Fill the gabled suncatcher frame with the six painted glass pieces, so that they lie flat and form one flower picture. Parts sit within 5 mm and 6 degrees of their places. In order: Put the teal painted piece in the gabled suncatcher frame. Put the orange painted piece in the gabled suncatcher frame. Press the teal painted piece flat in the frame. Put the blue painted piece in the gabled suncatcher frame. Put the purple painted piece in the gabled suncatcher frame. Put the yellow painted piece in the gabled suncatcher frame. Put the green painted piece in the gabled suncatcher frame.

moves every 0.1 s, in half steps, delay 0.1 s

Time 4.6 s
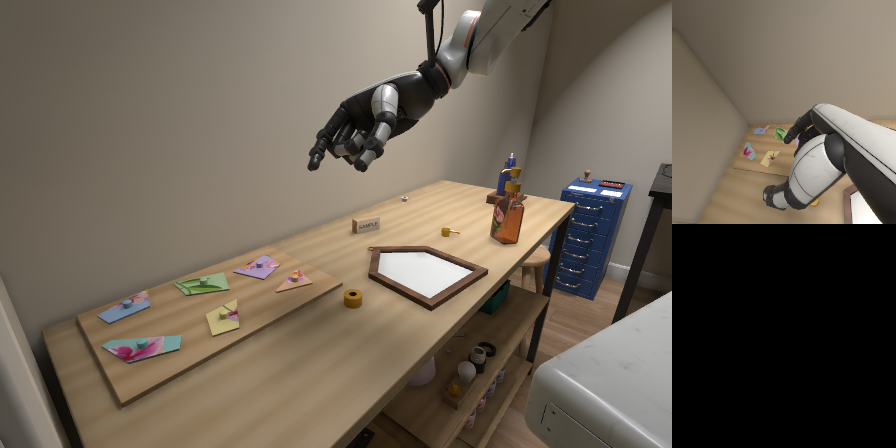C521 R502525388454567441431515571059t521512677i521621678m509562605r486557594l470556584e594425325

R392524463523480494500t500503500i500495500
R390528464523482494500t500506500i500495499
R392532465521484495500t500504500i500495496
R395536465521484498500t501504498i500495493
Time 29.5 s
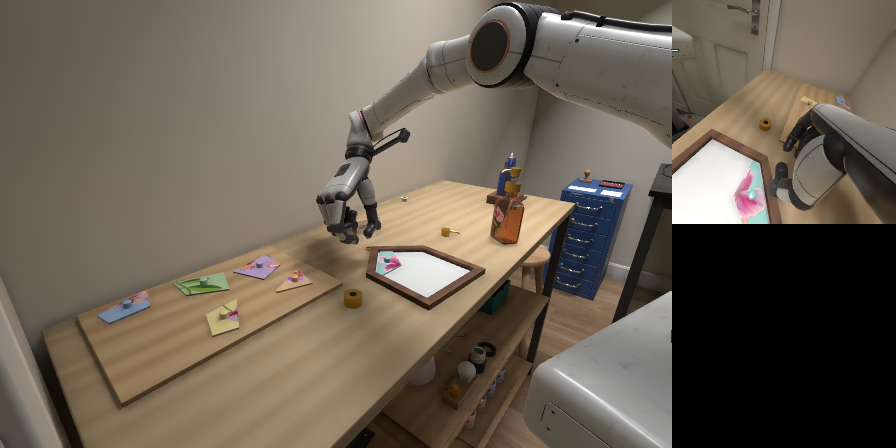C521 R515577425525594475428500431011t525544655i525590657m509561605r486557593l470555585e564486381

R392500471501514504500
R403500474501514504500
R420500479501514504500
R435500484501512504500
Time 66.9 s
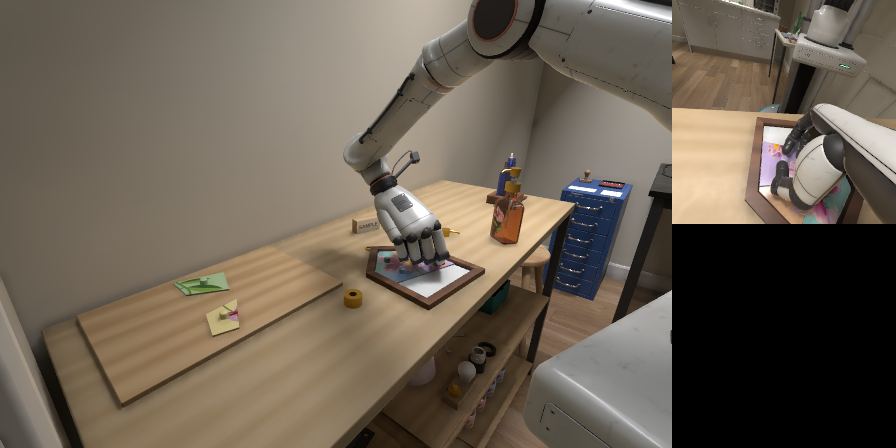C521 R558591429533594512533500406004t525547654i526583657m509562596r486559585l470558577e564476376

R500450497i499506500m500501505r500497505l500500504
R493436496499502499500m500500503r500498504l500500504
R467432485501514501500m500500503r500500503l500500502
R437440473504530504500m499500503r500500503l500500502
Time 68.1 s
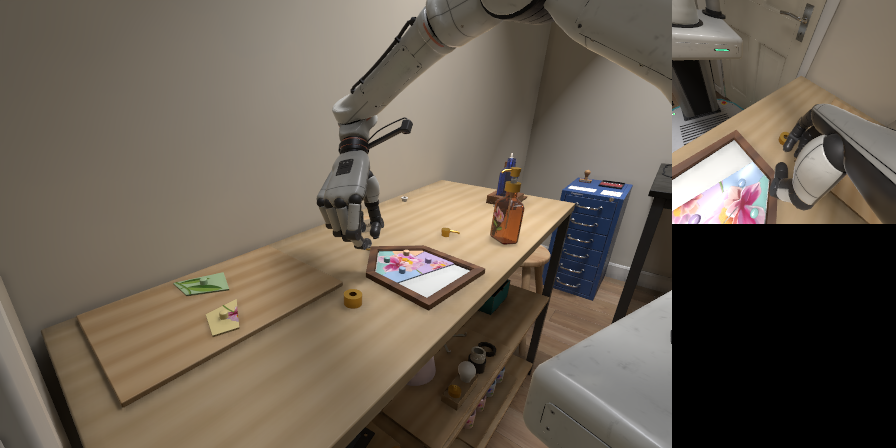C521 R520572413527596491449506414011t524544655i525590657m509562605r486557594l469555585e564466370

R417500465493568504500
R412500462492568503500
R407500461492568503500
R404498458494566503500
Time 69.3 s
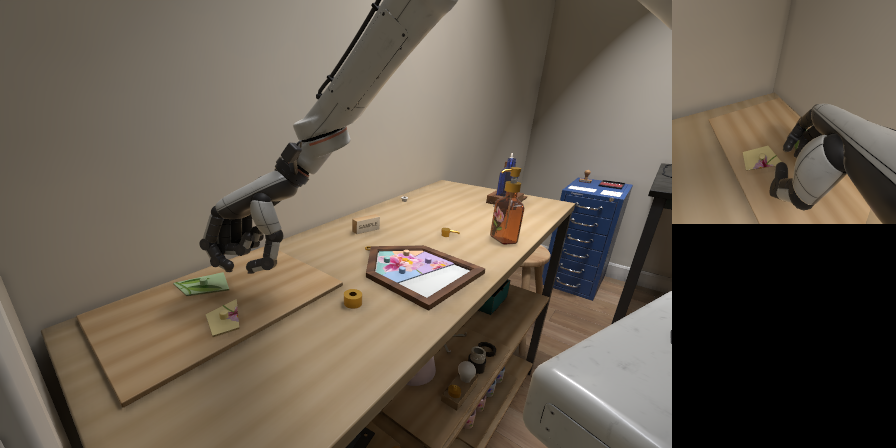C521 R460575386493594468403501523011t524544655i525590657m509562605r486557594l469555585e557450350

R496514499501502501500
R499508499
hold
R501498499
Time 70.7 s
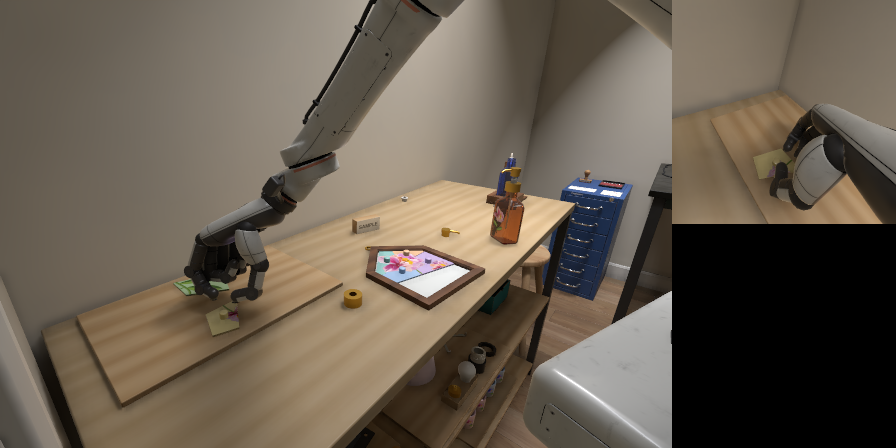C521 R455585378493595469403500524011t524544655i525590657m509562605r486557594l469555585e551454348

R501526493
R501518499
R501510499
R501504499
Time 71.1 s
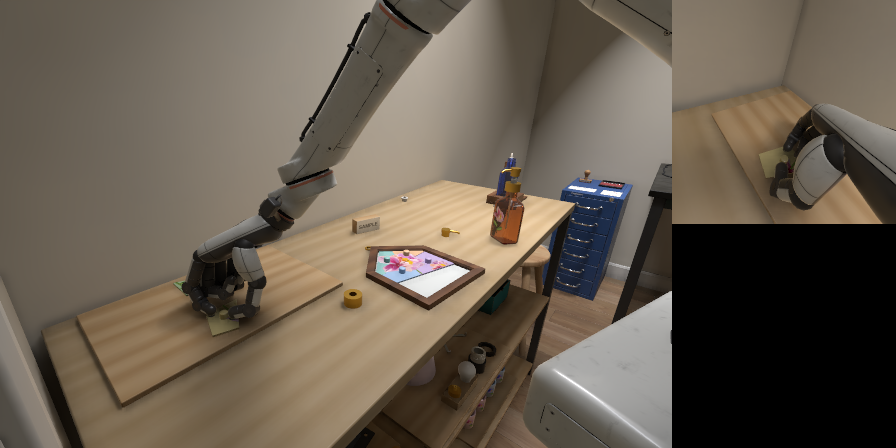C521 R454591377492595469403500524011t525544655i525590657m509562605r486557594l469555585e548457349

hold
hold
R504504499t499504501i500496501
hold
Ri500496500
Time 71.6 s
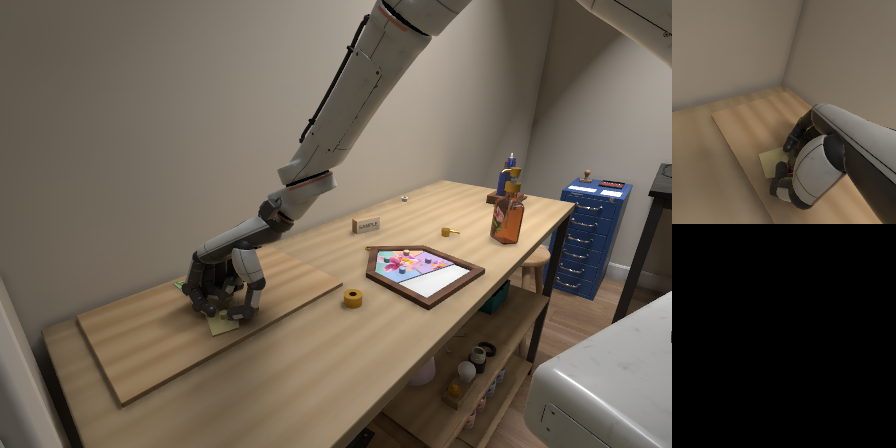C521 R453591377492595469403500524007t525546654i525587656m509562605r486557594l469555585e548457349

Rt500498500i501495500
hold
Ri500496500
Ri500496501
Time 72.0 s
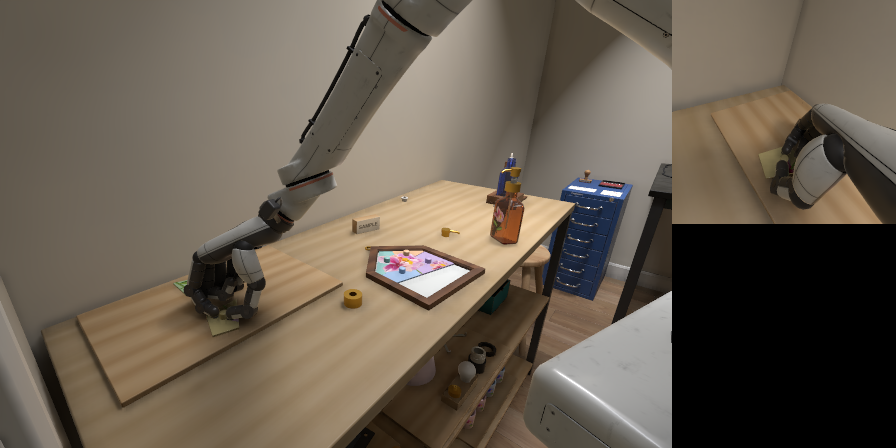C521 R453592377492595469403500524004t525547653i526581656m509562605r486557594l469555585e548458349

Ri500496501
Rt499501501i500501500
Rt500504500i500500499m500500499r500500498l501501498
Rt500505499i500498498m500499495r500500496l501501496
Rr500500496
Ri501496499m500500495r500500496l501501496
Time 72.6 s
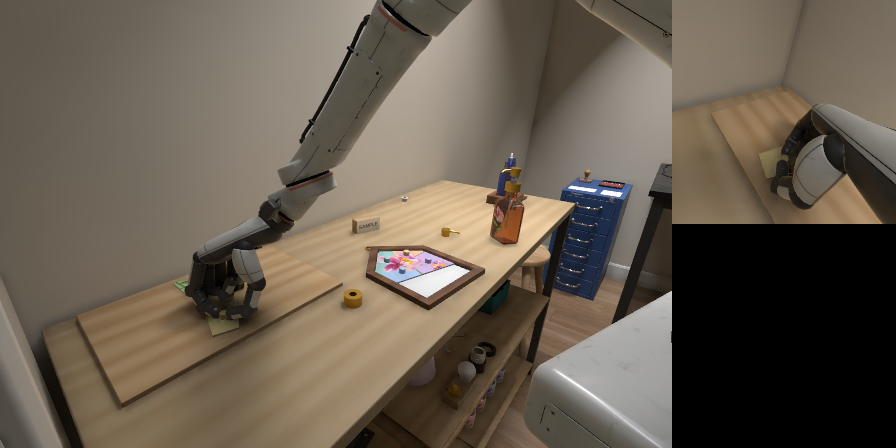C521 R454592377492595469403500524002t525548653i526580656m509562603r486557592l470556583e548457349

Rm500500495r500500496l501501497
Rr500500496l501501497
Rm500500496r499501496l500501497
Rm500500496r499501496l500501497
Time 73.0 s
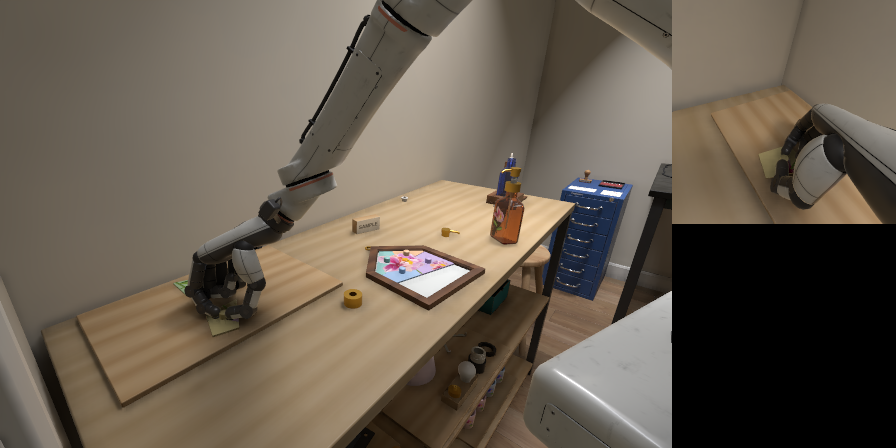C521 R454592377492595469403500524001t525548653i526580656m509562597r486557587l470557578e548458349

R504500499i500497499m500500496r500501496l500501497
R504498499t499502500i500498499m500501497r500502498
R504490499m500501500
R504478499r499501501l500500501
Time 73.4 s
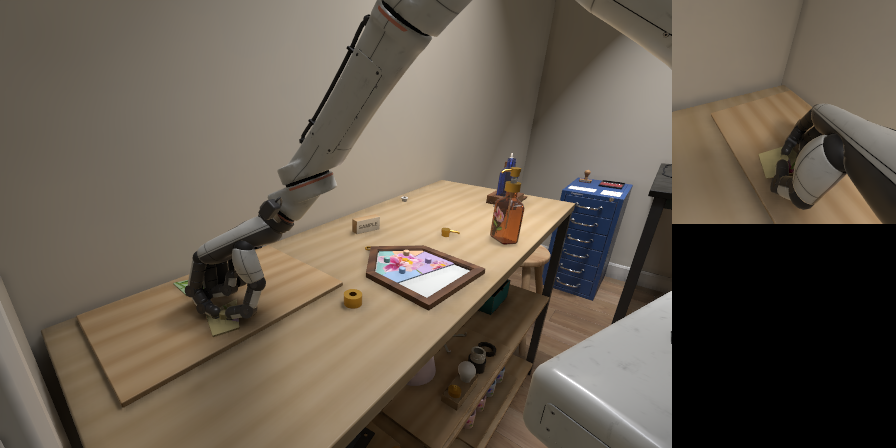C521 R454592377492595469403500524001t525548654i526580656m509562592r486559582l470558574e548457349

R504462501501500501500t500501500i500498500m500500503r500500502l500499502
R507446501m500500503
R526440511500494500500i500498499r500500502l501499502
R556450523497484500500t501503499i501497498m500500502
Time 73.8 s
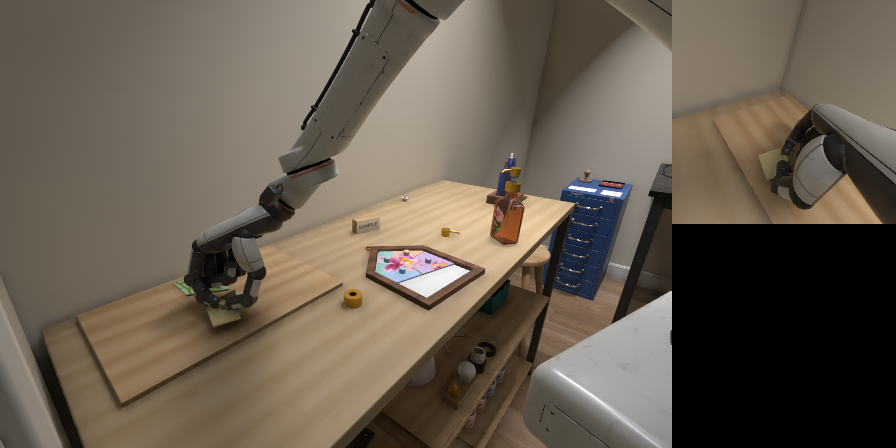C521 R454584377492595469403499525002t524548654i526580657m509562594r486559584l469558576e551453347

R584464534497472500500
R603480540499462499500
R611492546499454499500
R613498547497452497500
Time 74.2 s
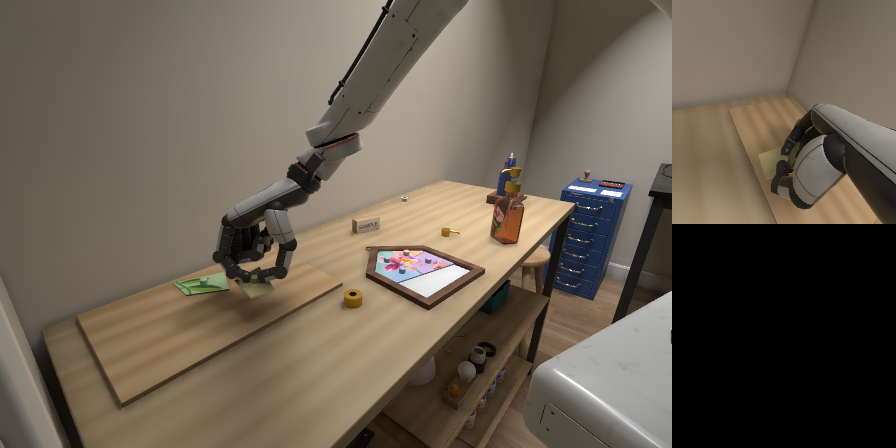C521 R471576383497595469400499506002t525548654i526580656m509562596r486559585l470557577e560449351

R616500547500450497500
R617500546501446499500
R615500544501444499500
R615500544503442497500
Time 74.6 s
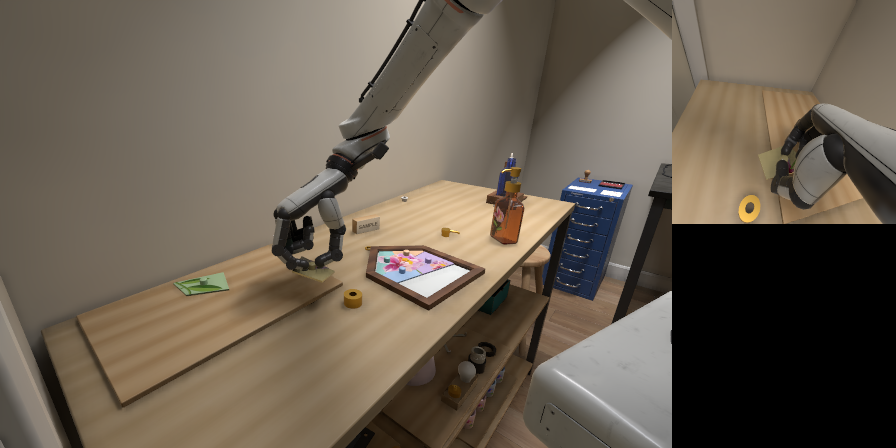C521 R495576394508595471405499469002t525548654i526580656m509562596r486559585l470557577e566453360

R615500544503438497500
R613500542503438497500
R613500542504436496500
R608500540503436494500
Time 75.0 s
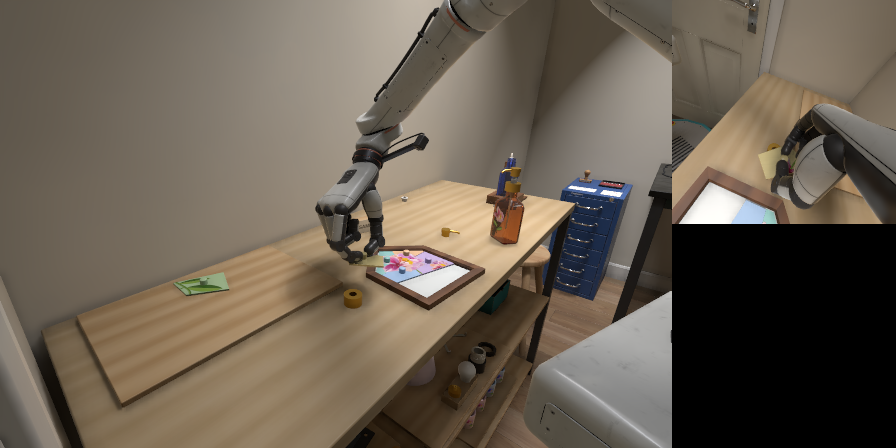C521 R520576404519596480427500431002t525548654i526580656m509562596r486559585l470557577e570458367

R607500542500436494500
R608504540498436493500
R604508539497440492500
R598514536494446492500
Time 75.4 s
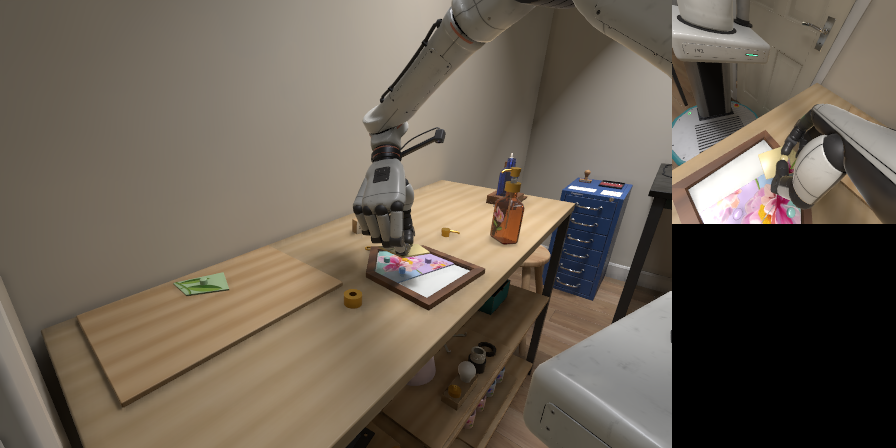C521 R544576413527596492466502406002t525548654i526580656m509562596r486559585l470557577e571462371

R581522531494460494500
R557534521499478496500i500498500r500499501
R536538512500490497500
R513530504501496499500
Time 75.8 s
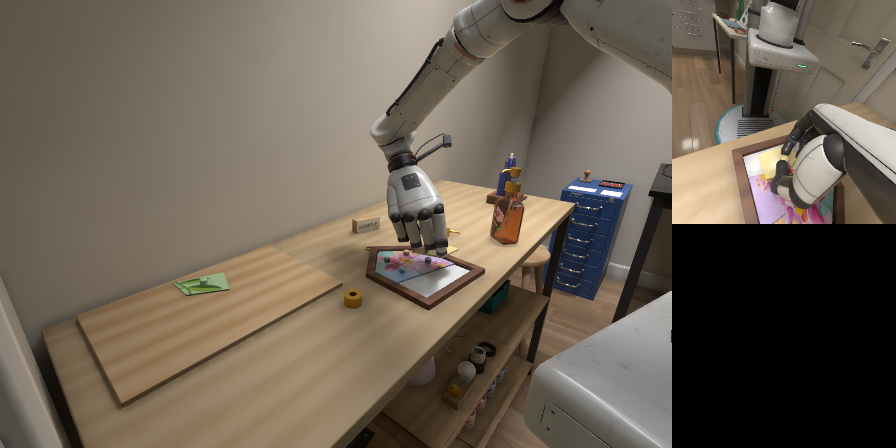C521 R561581420531595498494499400002t525548654i526580657m509562596r486559586l470557577e573467375

R503520500
R501510499
R501506499
hold
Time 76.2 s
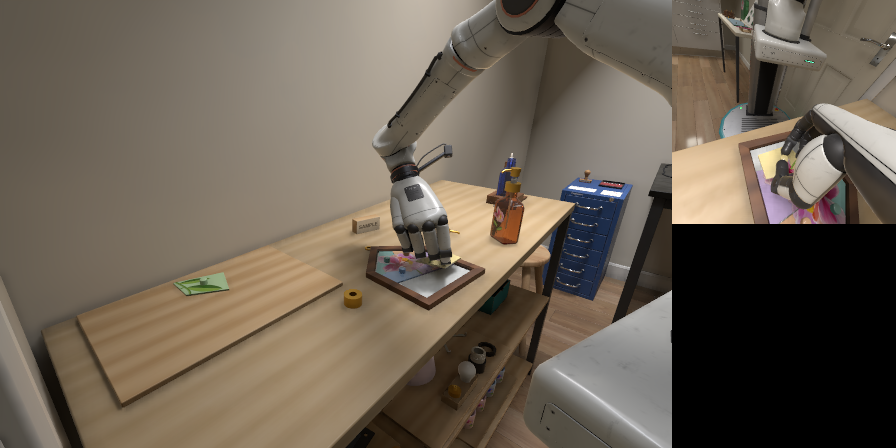C521 R563587421532595498496500400002t525548654i526580657m509562596r486558586l470557577e572469377

hold
R501498499
hold
hold
R507502487500502500500
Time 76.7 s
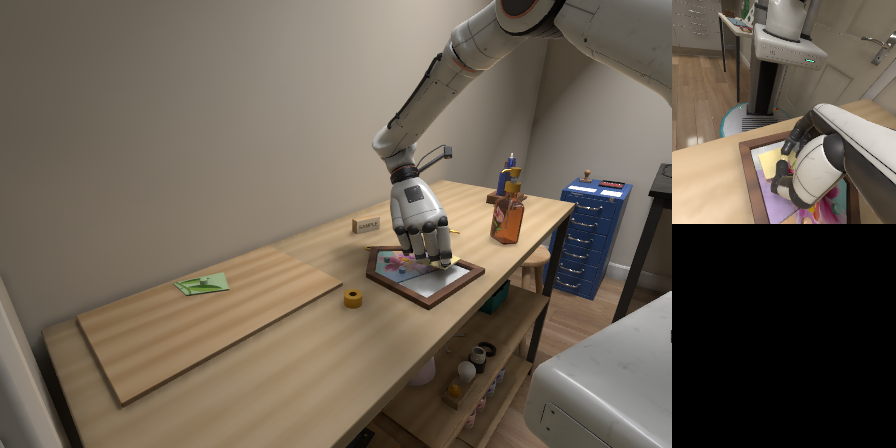C521 R563587421532595499496500400002t525548654i526580657m509562596r486558586l470557577e572469377

R514506477500504500500
R515508476
R511510480500502500500
R507512487500502500500
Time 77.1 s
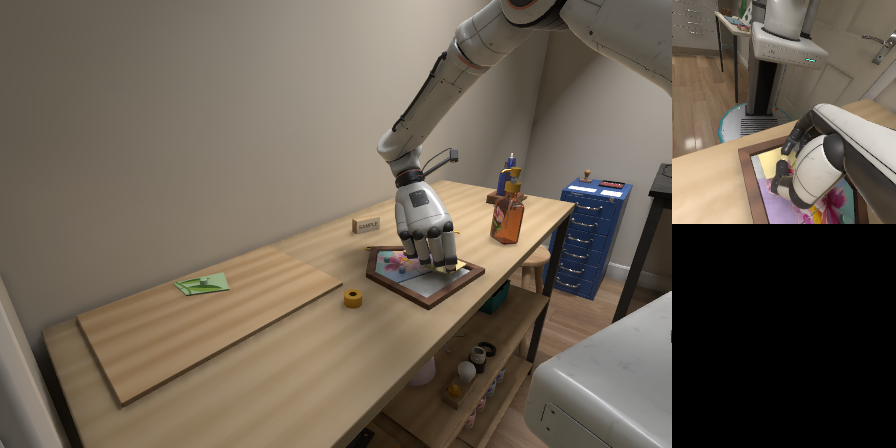C521 R565589417532595498494500400002t525548654i526580657m509562596r486558586l470557577e573467376

R503512494
R504508496
R506502494
R506500494
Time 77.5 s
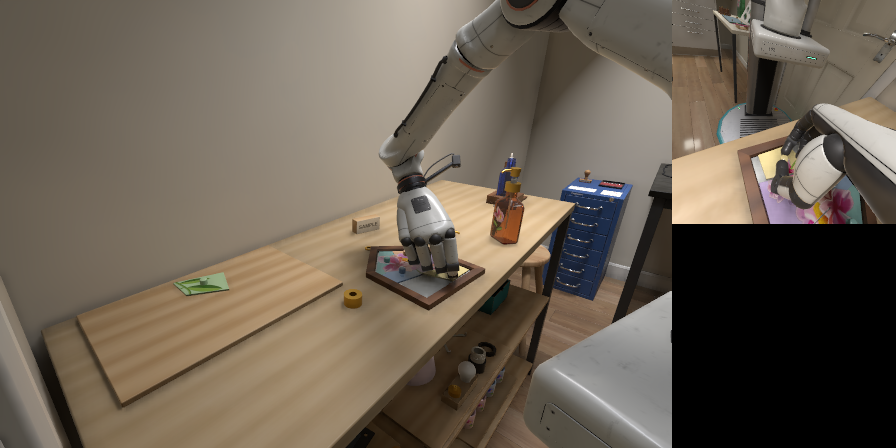C521 R566591416532595498494500400002t525548654i526580657m509562596r486558586l470557577e573467376

R504502499
R507506507
R512508511
R513502512
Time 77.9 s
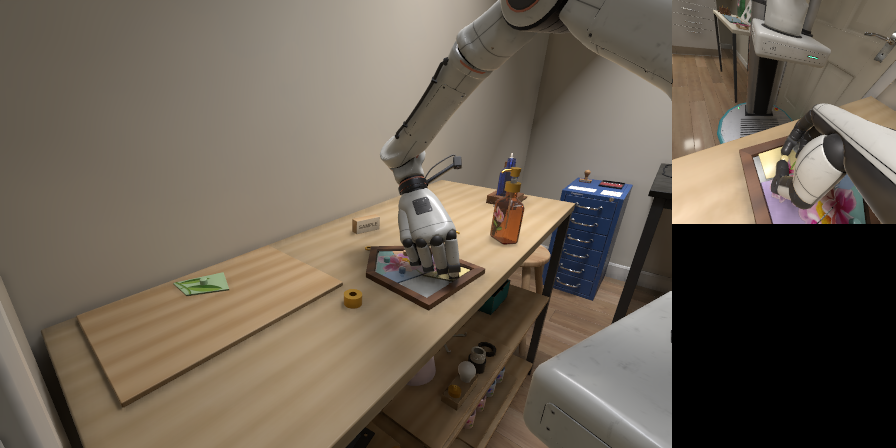C521 R567592417532595498494500400002t525548654i526580657m509562596r486558586l470557577e574468377

R509496508
R506500503
R501506499
hold
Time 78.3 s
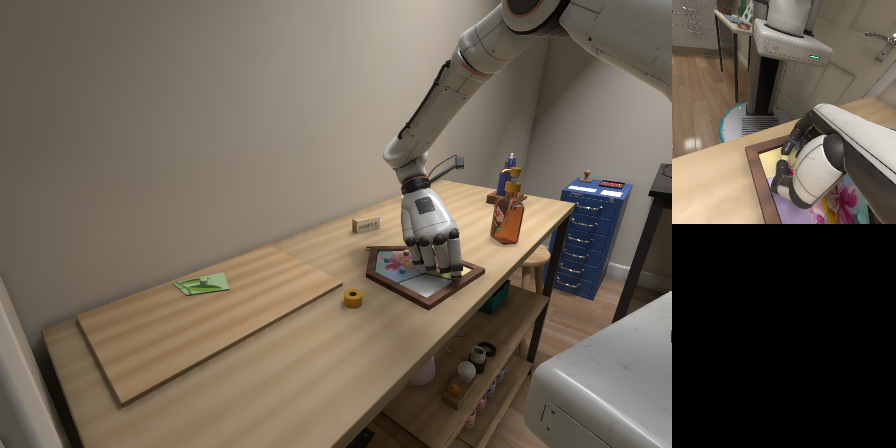C521 R568593418532595498493500400001t525548654i526580657m509562596r486558586l470557577e575469378

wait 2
Rt500501500i500499500
R501500499t500499500i500499500
R501498499i500501500
R501496499t500498500i500502500
R501492499t500498500i500503500
R501488499t500501500i500499500
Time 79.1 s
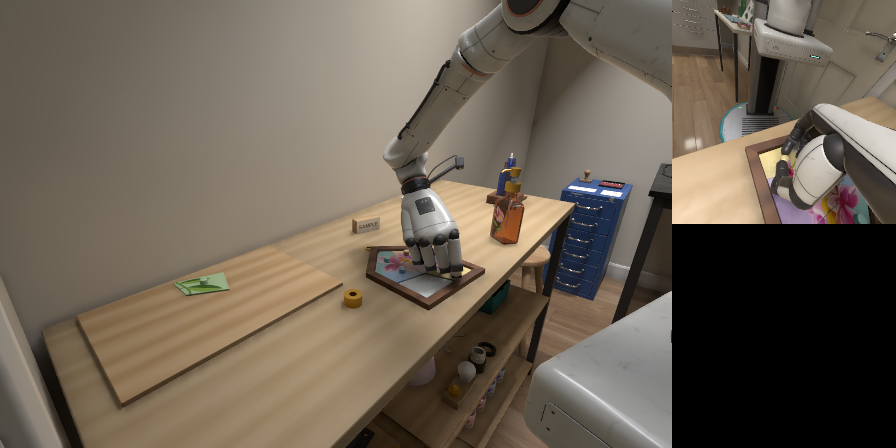C521 R568593418532595498494500400004t525547654i526581657m509562596r486558586l470557577e575469378

R500480497t500496500i499507500m500500503r500500502l500499502
R499470499m500499506r500500503l500498503
R493452499t500497500m499500507l500499505
R483442498499506499500m499500505r500500503l501499503
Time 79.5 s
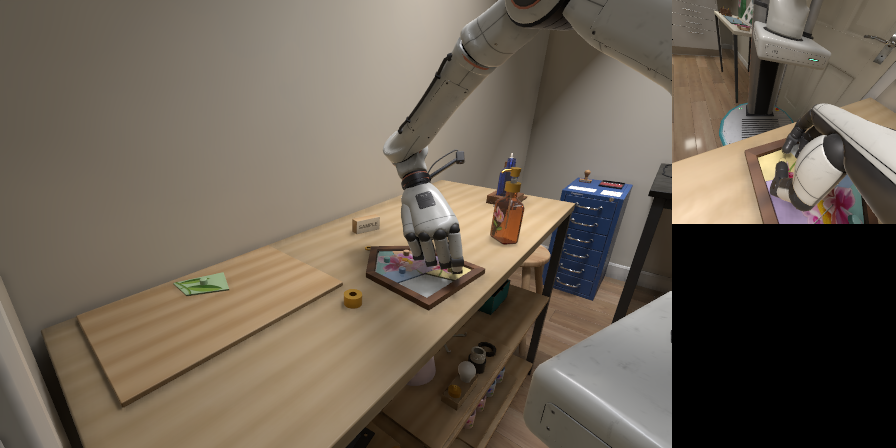C521 R568589418532595498494500400009t525544654i525587657m510562599r486558588l469556579e575466376

R459452494503524500500m500500503r500500503l501500503
R438468493506542503500m500500502r500500503l501500502
R432482493507554504500r500500503
R433490494507562507500r500499502l500500501
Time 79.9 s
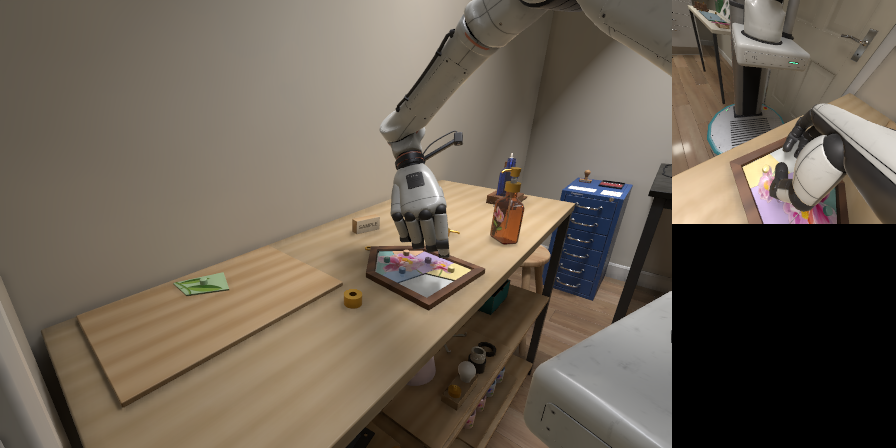C521 R559579417531595495477503403011t525543654i525589657m509562605r486558592l470555584e575462373

R433496494504564507500
R433498494502566507500
R433500494499566507500
R436498494499564507500
